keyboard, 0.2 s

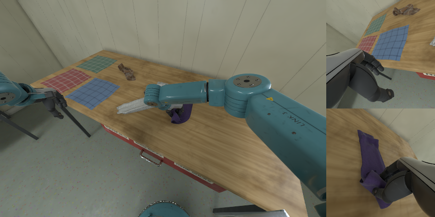R 56 485 388, 2 100 1, 90 -2 44, 8, tips 16 38 123, 21 61 125, 5 62 125. L -415 362 316, 0 100 0, 38 -1 -92, 50, tips 15 -14 124, 21 -79 125, 4 -79 125. Base. Head -5 48. Camera 1314, 0 74 67, 100 0 0

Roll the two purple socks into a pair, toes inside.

R> d1 r5 k2 q1 j4 x8 thumb 0 -5 2 index 1 3 1
